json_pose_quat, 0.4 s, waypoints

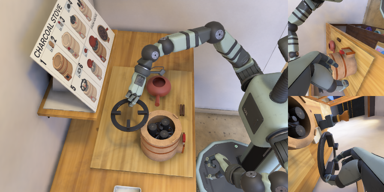R 649 -68 253, 48 3 -88, 24 96 17, 20, tips 14 17 104, 17 61 106, 5 38 53, -8 36 47. L 410 232 191, 60 -14 -78, 23 97 0, 25, tips 12 -14 104, 13 -65 105, 5 -37 62, -9 -34 56. Base. Camera 694 575 1128, -9 -60 -80, -99 15 0
{"right": {"position": [0.649, -0.068, 0.253], "rotation": [0.243, 0.137, 0.959, 0.052], "gripper": 0.020, "thumb": [0.014, 0.017, 0.104], "index": [0.017, 0.061, 0.106], "middle": [0.005, 0.038, 0.053], "ring": [-0.008, 0.036, 0.047]}, "left": {"position": [0.410, 0.232, 0.191], "rotation": [0.326, 0.110, 0.938, -0.037], "gripper": 0.025, "thumb": [0.012, -0.014, 0.104], "index": [0.013, -0.065, 0.105], "middle": [0.005, -0.037, 0.062], "ring": [-0.009, -0.034, 0.056]}, "base": [0.000, 0.000, 0.000]}

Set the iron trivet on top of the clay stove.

{"right": {"position": [0.578, -0.046, 0.245], "rotation": [0.244, 0.139, 0.958, 0.060], "gripper": 0.005, "thumb": [0.019, 0.045, 0.095], "index": [0.017, 0.034, 0.096], "middle": [0.005, 0.038, 0.052], "ring": [-0.008, 0.035, 0.047]}, "left": {"position": [0.409, 0.232, 0.191], "gripper": 0.024, "index": [0.013, -0.066, 0.105], "ring": [-0.009, -0.034, 0.055]}}
